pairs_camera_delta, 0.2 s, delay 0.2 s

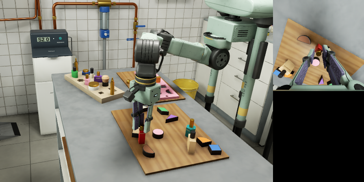R 20 109 900, -5 91 41, -74 -31 60, 24. Base. Camera 545, 5 -91 -41

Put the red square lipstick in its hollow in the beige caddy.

position x=+1 y=+0 z=+0 grip=-17
